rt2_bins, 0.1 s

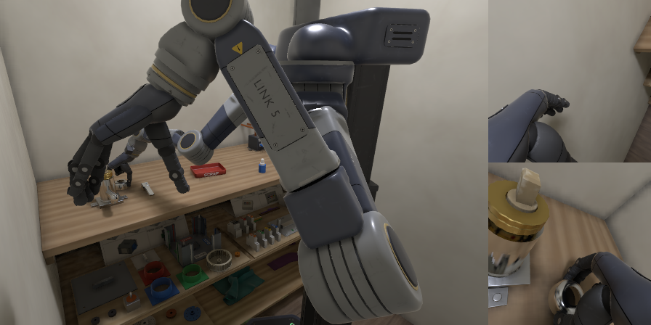R 629 -389 23, -1 0 -100, 100 -9 -1, 46, tips 15 16 124, 24 76 125, 6 77 125, -10 43 57, -22 41 52. L 361 336 326, 0 0 -100, -100 0 0, 96, tips 15 12 123, 21 -106 124, 4 -106 125, -13 -107 122, -28 -104 102. Base. Camera 263 684 480, -12 -94 -33, -99 12 1

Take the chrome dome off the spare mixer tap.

0 128 128 128 128 128 128 173 127 123 131 129 130 129 128 130 130 128 128 128 128 128 128 128 128 128 128 128 128 0 128 128 128 128 128 128 128 128 128 128 128 128 128 128 128 128 128 128
